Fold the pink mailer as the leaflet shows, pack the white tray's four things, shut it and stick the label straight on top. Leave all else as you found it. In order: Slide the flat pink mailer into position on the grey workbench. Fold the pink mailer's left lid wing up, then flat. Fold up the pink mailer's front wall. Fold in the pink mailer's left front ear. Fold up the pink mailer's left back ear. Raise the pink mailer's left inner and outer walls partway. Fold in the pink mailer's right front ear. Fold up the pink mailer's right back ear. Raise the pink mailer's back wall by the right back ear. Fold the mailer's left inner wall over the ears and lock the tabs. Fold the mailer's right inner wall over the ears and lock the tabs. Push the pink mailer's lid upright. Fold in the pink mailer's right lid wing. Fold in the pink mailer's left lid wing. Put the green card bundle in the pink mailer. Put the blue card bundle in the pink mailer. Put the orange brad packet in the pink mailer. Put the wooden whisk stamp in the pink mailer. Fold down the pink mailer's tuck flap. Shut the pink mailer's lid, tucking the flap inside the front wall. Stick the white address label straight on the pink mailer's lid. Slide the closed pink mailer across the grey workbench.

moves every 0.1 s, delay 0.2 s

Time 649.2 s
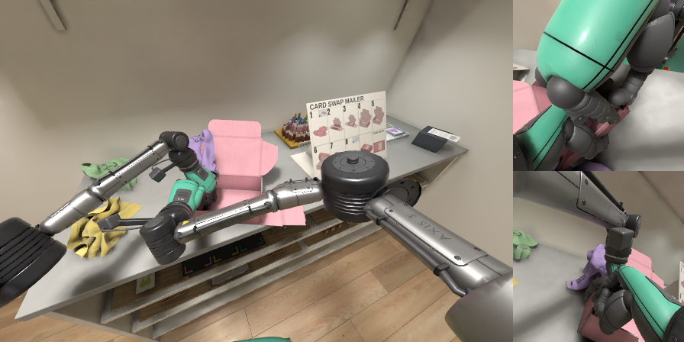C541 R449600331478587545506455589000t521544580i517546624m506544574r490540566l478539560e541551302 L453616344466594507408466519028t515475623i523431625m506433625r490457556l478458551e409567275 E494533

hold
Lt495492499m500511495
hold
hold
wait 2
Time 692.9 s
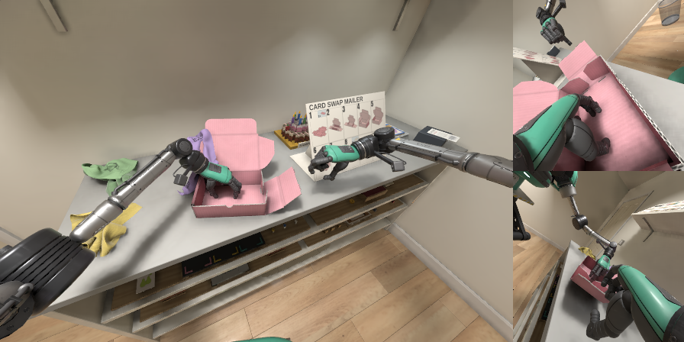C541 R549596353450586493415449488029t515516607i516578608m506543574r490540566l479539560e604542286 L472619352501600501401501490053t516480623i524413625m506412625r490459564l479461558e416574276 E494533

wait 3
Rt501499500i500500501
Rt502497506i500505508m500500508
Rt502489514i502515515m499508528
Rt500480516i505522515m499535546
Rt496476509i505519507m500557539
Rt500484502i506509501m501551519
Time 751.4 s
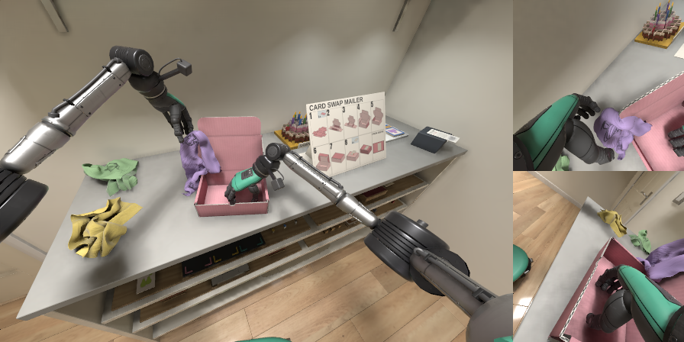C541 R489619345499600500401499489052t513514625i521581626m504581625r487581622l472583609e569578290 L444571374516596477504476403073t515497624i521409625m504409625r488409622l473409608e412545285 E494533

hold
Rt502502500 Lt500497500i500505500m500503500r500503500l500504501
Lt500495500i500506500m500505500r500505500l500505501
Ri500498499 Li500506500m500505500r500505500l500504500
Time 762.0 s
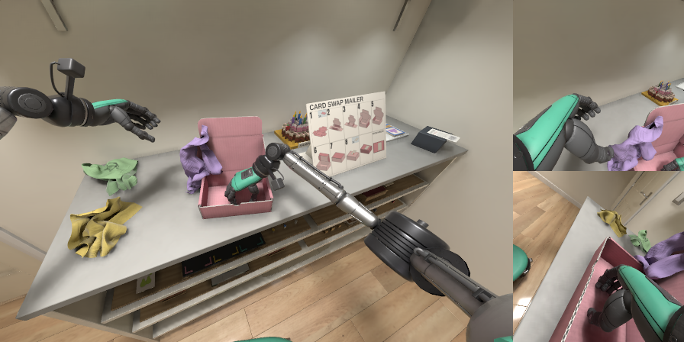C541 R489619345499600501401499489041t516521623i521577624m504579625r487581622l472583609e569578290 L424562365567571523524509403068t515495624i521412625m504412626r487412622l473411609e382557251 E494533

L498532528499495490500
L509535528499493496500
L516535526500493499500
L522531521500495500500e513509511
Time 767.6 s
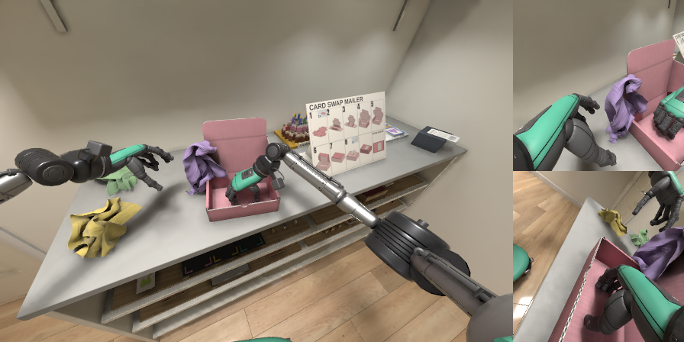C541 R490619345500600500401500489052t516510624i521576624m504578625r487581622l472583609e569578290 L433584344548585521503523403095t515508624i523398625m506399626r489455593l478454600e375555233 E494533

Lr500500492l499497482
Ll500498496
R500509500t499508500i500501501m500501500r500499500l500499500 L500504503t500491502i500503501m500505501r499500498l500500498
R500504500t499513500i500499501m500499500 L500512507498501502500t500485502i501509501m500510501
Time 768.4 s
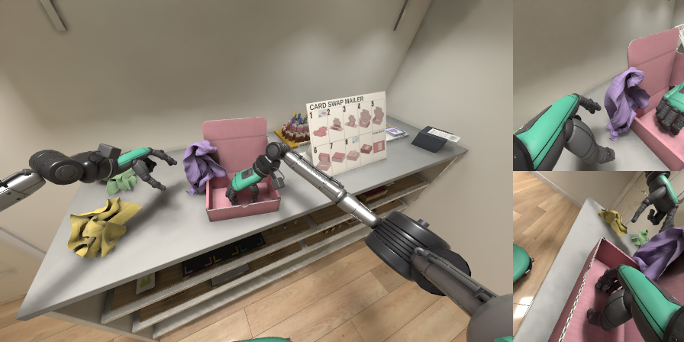C541 R490618344500600500401500489035t515525623i521573625m504576625r488580622l472582609e570578289 L433592347545588516500518402072t515495625i524409626m506407625r490460566l478461559e378559237 E494533

R537499499500490500500 L504530512497502503500i500504500m500504500
R528507502500492500500 L507526509498501502500
R511512504 L510522508t500497500i500501500
R500514503 L511520507t500485499i499505500m500507499r500500498l501499498
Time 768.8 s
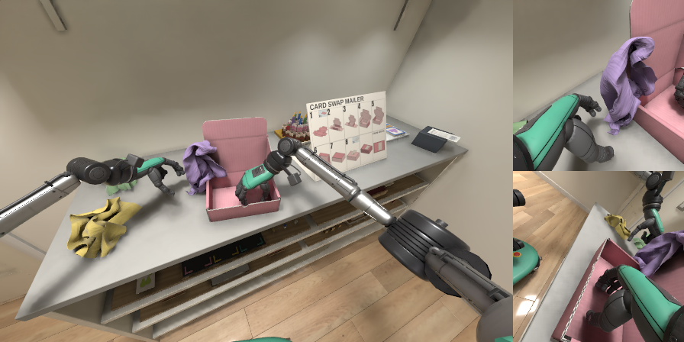C541 R500617344500600500402500480048t515516624i521579626m504579626r488580622l472582609e576576289 L435605353542590509495512401067t515494625i524412626m506412625r490460566l478461559e383566244 E494533

R499513501 L511520506t500497500i500502500m500503500r501500500l501500500
R500512500i500501500 L510517505t500504500i500501500m500499500r500500501
Rt499501500 L508516505r500500501
Rm499501500 L506515505
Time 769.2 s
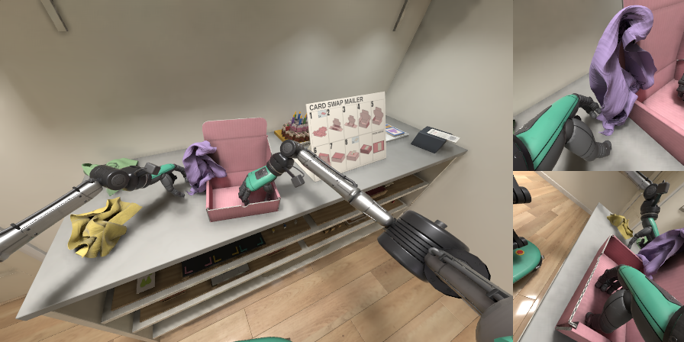C541 R501619346499600500402499479049t515514624i521578625m504578625r488580622l472582609e575577290 L439613356542590509495513401059t515489625i524414626m506416625r490460566l479461559e387570248 E494533

Ri500502500 L505514504m500499500
Rt499502500m499502500 L503508503
Ri500503500
Ri500503501
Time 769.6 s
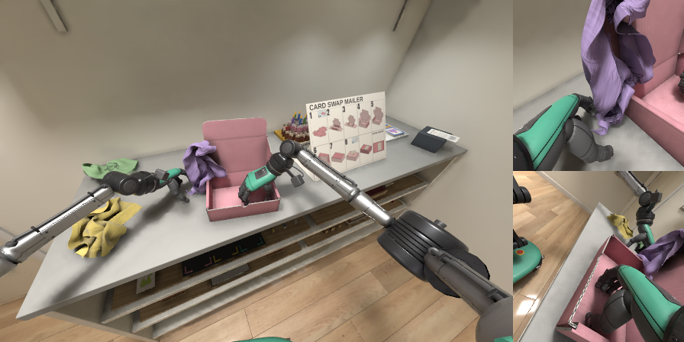C541 R500619346500600500402500479050t515513624i521578625m504578625r488580622l472582609e575577290 L441618357542590510495513401064t515493625i524414626m506414625r490460566l479461559e389572249 E494533

Ri500503501
Rt499502501 Lt499501500
Rt498503501 Lt500495500i500504500m500505500
Ri500504501m501501501
Rm501500500 Li500505500m500505500
Rm500499500 Lt500496500i500505500m500505500
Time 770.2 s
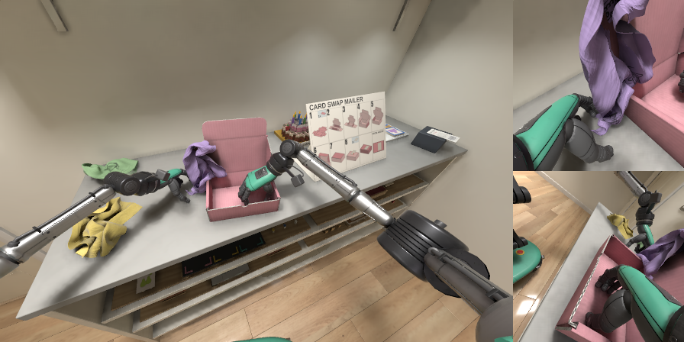C541 R501619346500600500402500479050t516514625i521578625m503580625r488580622l472582609e575577290 L441618357542590509495513401060t515491625i524416626m506416625r490460566l479461559e389572249 E494533

Rm500499500 Lt499496500i500505500m500505500
Ri500504501 Lt499496500i500505500m500505500
Rt498502499 Lt500496500i500505500m500505500
Ri499505500 Lt500496500i500505500m500505500
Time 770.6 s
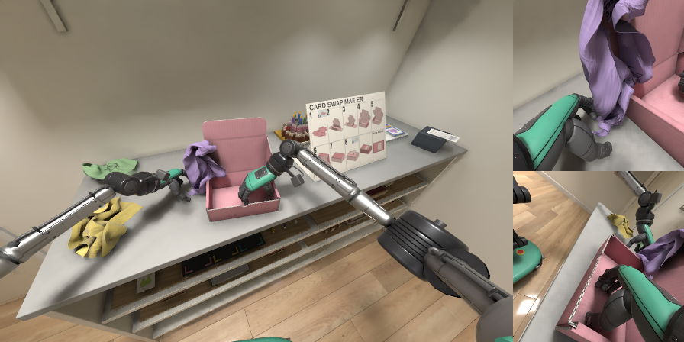C541 R501619346500600500402500479049t516514625i521578625m504579625r488580622l472582609e575577290 L442618357542590510495513401049t515486625i524422626m506422625r490460566l479461559e389572249 E494533

Lt500496500i500506500m500505500
Rt498503500 Lt500496500i500506500m500505500
Rt498503500i500505501 Lt500495500i500506500m500505500
Lt500495500i500506500m500505500
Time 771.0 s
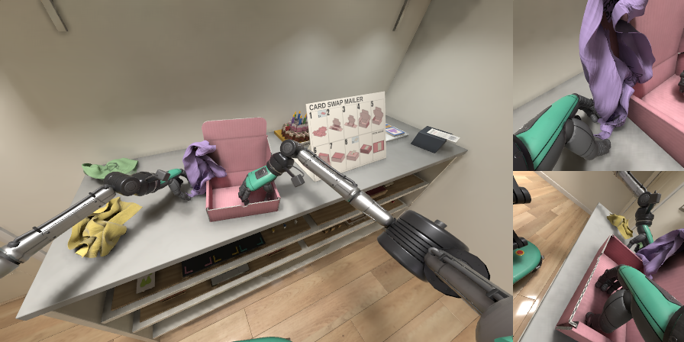C541 R501619346499600500402499479049t515514624i521578625m504579625r488580622l472582609e575577289 L441618357542590510495513401037t515481625i524429626m506429625r490460566l479461559e389572249 E494533

Ri500506501 Lt500495500i500506500m500505500
Lt500495500i500506500m500505500
Lt500495500i500506500m500505500
Rt497503500 Lt500494500i500506500m500505500
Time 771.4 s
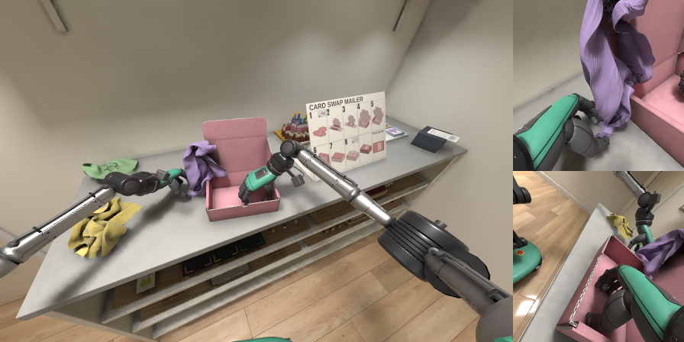C541 R501619346499600500402499479049t515514624i521578626m504579625r488580622l472582609e575577289 L441618357542590510495513401025t515475625i524436626m506435625r490460566l479461559e389572249 E494533

Lt500494500i500506500m500505500
Lt500494500i500507500m500505500
Ri500507500 Lt500494500i500507500m500505500
Lt500494500i500507499m500505500
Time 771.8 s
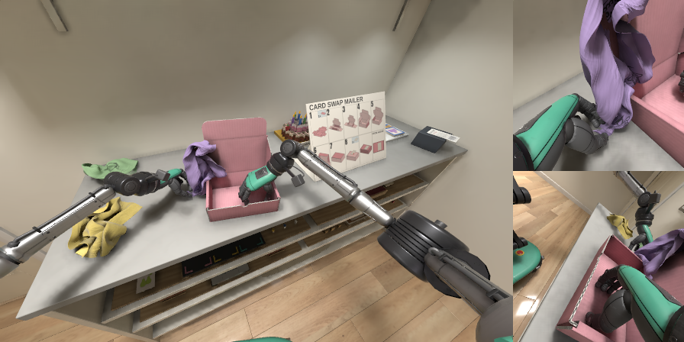C541 R501619346499600500402499479049t515515624i521578626m504579625r488580622l472582609e575577289 L441618357542590510495513401011t515469625i524443626m506442625r490460566l479461559e389572249 E494533

Lt500494500i500507498m500506500
Lt500492499m500507499
Lt500494499m500508499
Lt500482494i497505498m499509495r500500499
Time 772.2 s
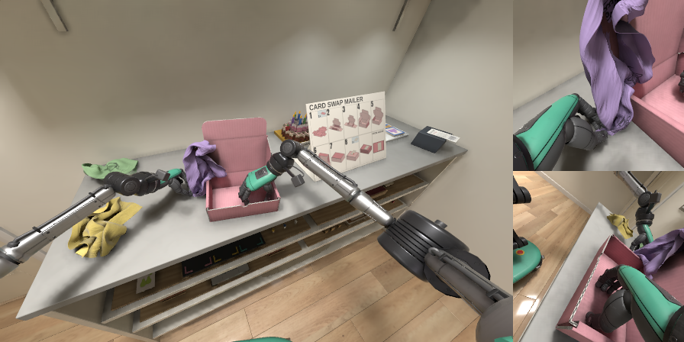C541 R501619346499600500402499479049t515515624i521579625m504579625r488580622l472582609e575577289 L441618357542590510495513401002t516466626i524451625m506445627r490460566l479461559e389572249 E494533

Lt502466485i495513494m498517490r500500497l500500498
Lt505455475i492520490m498520486
Lt507456474i495523488m498519487r500500497l501500497
Li496523488r500500497
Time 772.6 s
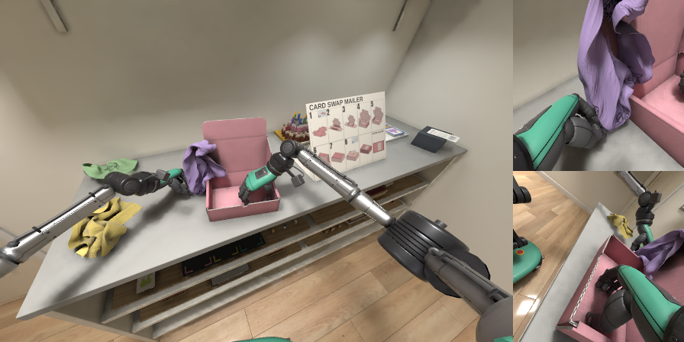C541 R501619346499600500402500479049t515515624i521579625m504579625r488580622l472582609e575577289 L441618357542590510495513401000t514462625i520450625m506450625r490460564l479461558e389572249 E494533

Lt506463477i494518490r500500497l501499497
Ri500507501 Lr500500497
Lt506464477r500500497l500500498
Lr500499497l500500498
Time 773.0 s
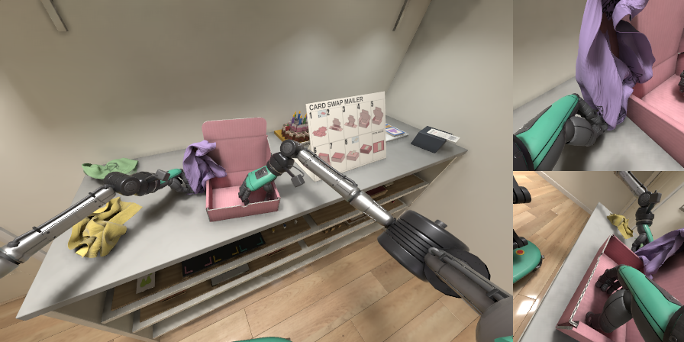C541 R501619346499600500402499479049t515515624i521579625m504579625r488580622l472582609e575577289 L441618357542590510495513401000t515454623i523454624m506452624r490460560l479460554e389572249 E494533

R500512500
Ll500499498
Lr499499499
Lr499499499l500499499
Ll500499499
Lr500499499
Rt497502500
Lr500499499l500499500
hold
Rt497501500
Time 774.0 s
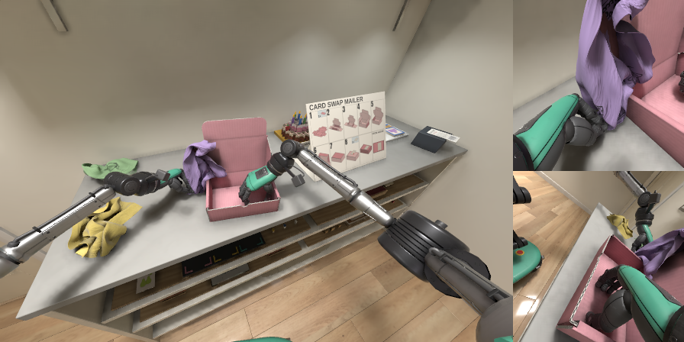C541 R501619346499600500402499479049t515515624i521579626m504579625r488580622l472582609e575577289 L441618357542590510495513401000t515454623i523454624m506452624r490457556l478458551e389572249 E494533

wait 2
Ri501507500 L499493497
L500484493
L501478490500499501500
L503478489501498501500
L507477487502497501500
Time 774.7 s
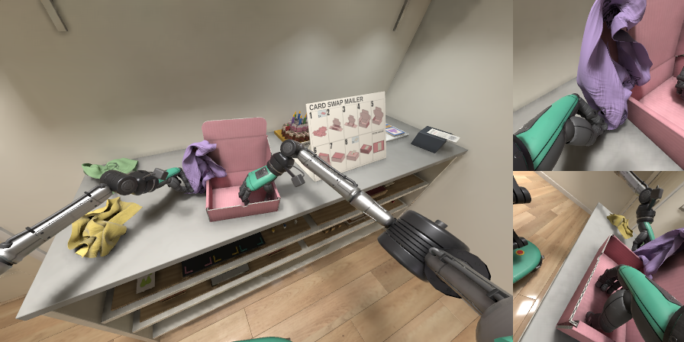C541 R501619346499600500402500479049t515515624i521579625m504579625r488580622l472582609e575577289 L442613354541590510495513401000t515454623i523454624m506452624r490457556l478458551e386570247 E494533

L511475486503496501500
L514475485504496502500
Rt496500500 L517476486504495503500
L522481488504495505500
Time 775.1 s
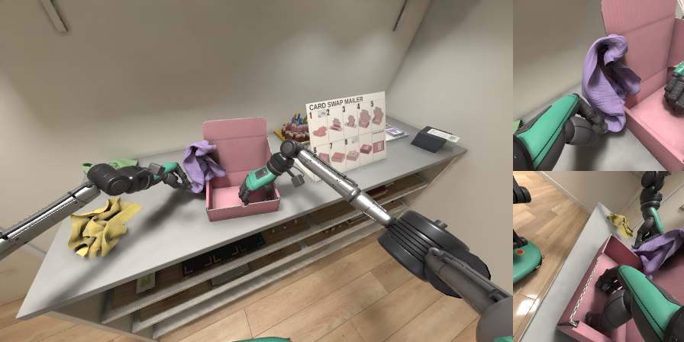C541 R501619346499600500402500479049t515515624i521579625m504579625r488580622l472582609e575577289 L445603348539591516500517401000t515454623i523454624m506452624r490457556l478458551e383567243 E494533

L525485491504495506500m498518488
L525488492504496506500e508507511
L522489494504496506500e509507512
L514494497
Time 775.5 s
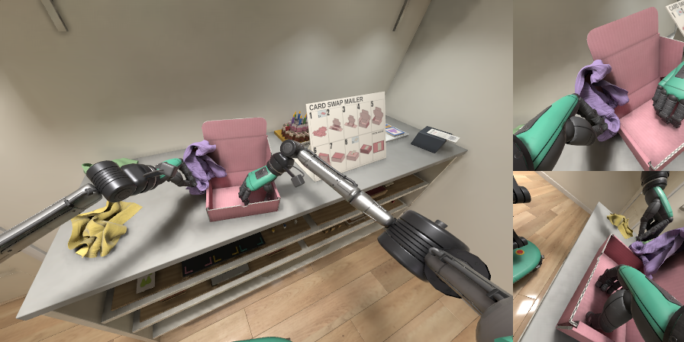C541 R501619346500600500402500479049t515515624i521579625m504579625r488580622l472582609e575577289 L454595343531592524506523403000t515454623i524454624m506452624r490457556l478458551e385570245 E494533

hold
hold
Ri500507500
Ri500507501
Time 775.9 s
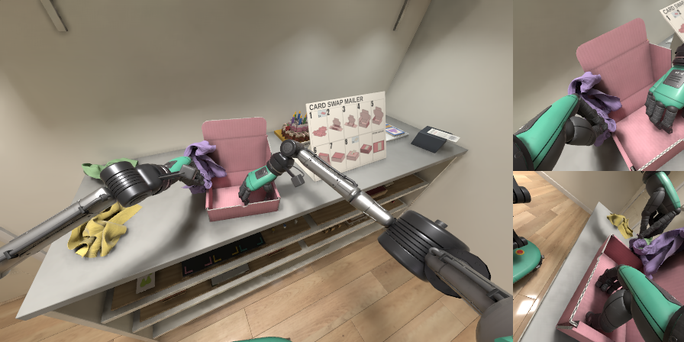C541 R501619346500600500402500479049t515515624i521579625m504579625r488580622l472582609e575577289 L458592342526593527507526404000t515454623i524454624m506452624r490457556l478458551e386571247 E494533

L501501502
Ri500506501 L509499500500499501500
L519497498500497502500
L526498498500497503500
Rt496500500 L528500500499497503500
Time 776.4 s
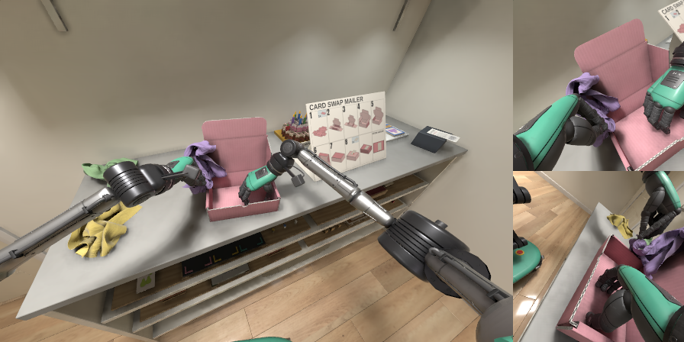C541 R501619346499600500402499479049t515515624i521579626m504579625r488580622l472582609e575577289 L462592341525593528509527404000t515454623i524454624m506452624r490457556l478458551e389573249 E494533

L527504503499497503500
L525508505500497503500
Ri500506500 L520513507499498503500
Rt497500500 L514516509498499503500
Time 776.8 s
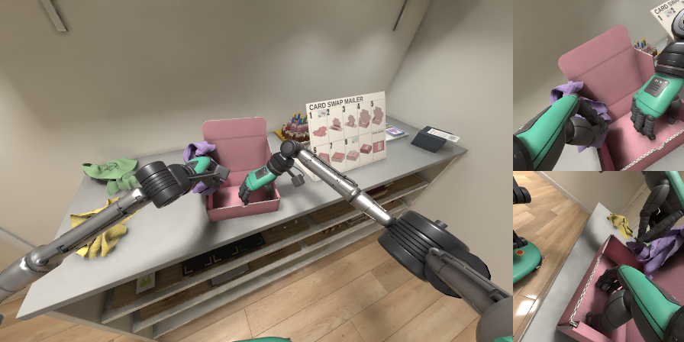C541 R501619346499600500402499479049t515515624i521579626m504579625r488580622l472582609e575577289 L473593341520594528511527404000t515454623i524454624m506452624r490457556l478458551e398578257 E494533

L509518510497500503500
L505518509497500502500e508501506
L502513507
Ri501505501 L500506504500500501500
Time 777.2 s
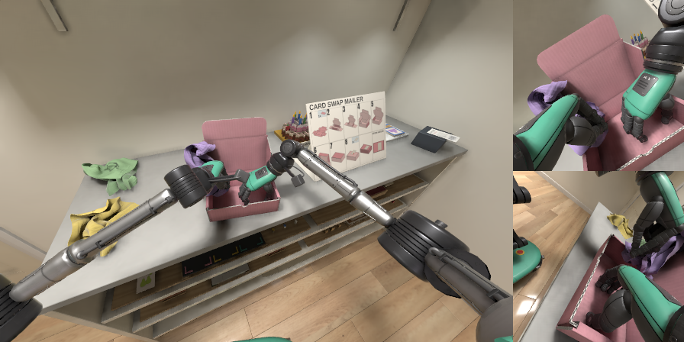C541 R501619346500600500402500479049t515515624i521579625m504579625r488580622l472582609e575577289 L477599344515596525511524403000t515454623i524454624m506452624r490457556l478458551e404580261 E494533

hold
hold
hold
L502510507498499502500
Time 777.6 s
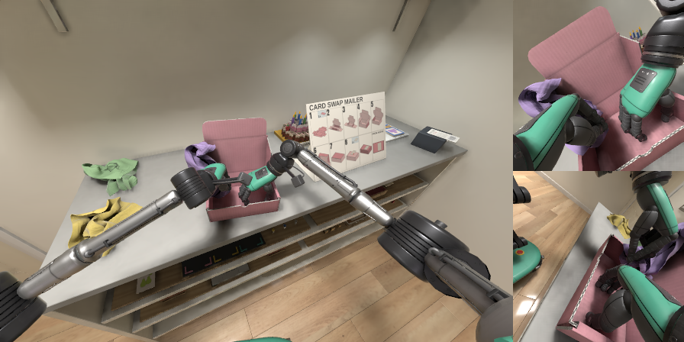C541 R501619346499600500402499479049t515515624i521579626m504579625r488580622l472582609e575577289 L478601345515596525511524404000t515454623i524454624m506452624r490457556l478458551e404580261 E494533

L504520511496497505500
Rt497500500i500505500 L504524512496497506500
L502523511496497506500
L499523509496497505500
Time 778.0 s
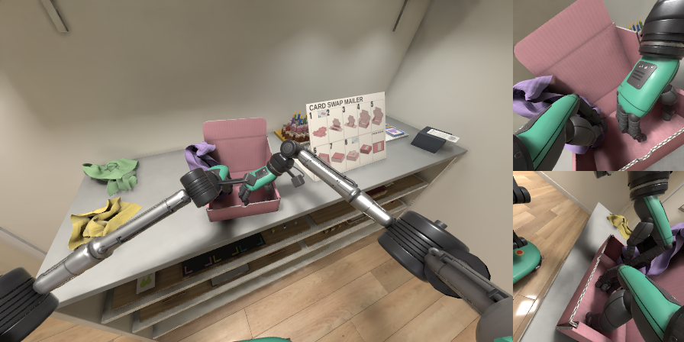C541 R501619346499600500402499479049t515515624i521579626m504579625r488580622l472582609e575577289 L479607348509597522512521403000t515454623i524454624m506452624r490457556l478458551e408582264 E494533

L498521508497497504500
L499514505498498502500
hold
hold
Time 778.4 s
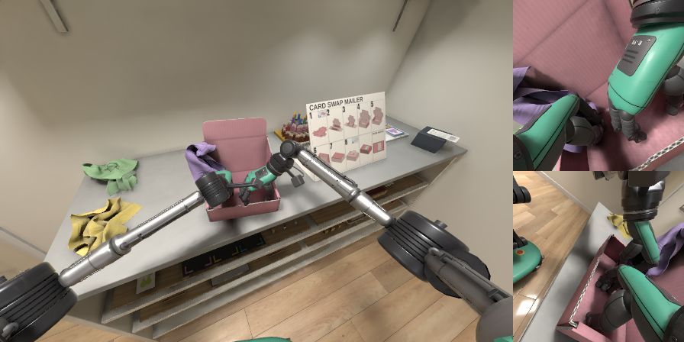C541 R501619346499600500402500479050t515515624i521579625m504579625r488580622l472582609e575577289 L478615350502598518515517403000t515453623i524454624m506452624r490457556l478458551e412583266 E494533

hold
L499501501m498518488
L500501500t504473485i495511494m499511492r500500501l501501501
Rm500501500 L500501500t501498497i500495500m500494499r500503503l501502505
Lt500521502i500477502m501478502r500502506
Ri500504501 Lt499529503m501480502r500501508l501502506
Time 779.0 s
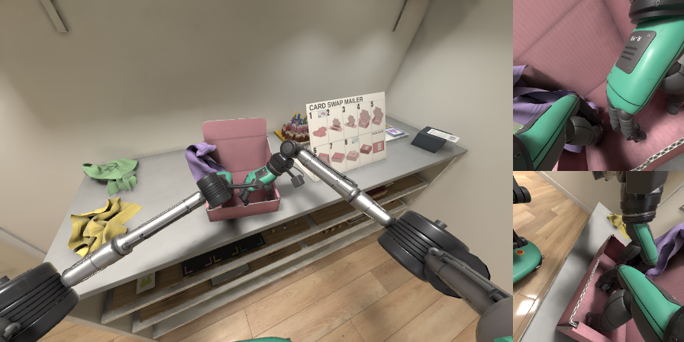C541 R501619346499600500402500479050t515515624i521579625m504579625r488580622l472582609e575577289 L478615350502598518515517403000t515453622i525455624m505452624r490457557l478459551e412583266 E494533

Lt500526503i500482501m501479502r500500506l500501504
L500500501t500511500i499491499m500492500r500500504
L502495496501500500500t500502500l500500502
L504489489503500500500i499498500e495498498
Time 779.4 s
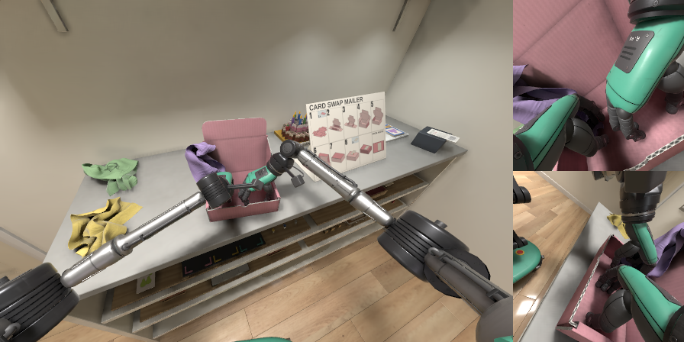C541 R501619346499600500402499479050t515514624i521579626m504580625r488580622l472582609e575577289 L478615350502598518515517403035t515479625i525431626m507428625r490460565l479461558e412583265 E494533

Rm500499500 L504481486504501500500
L502475487504501500500
L500471488504502499500m500501500
L498468489504502497500
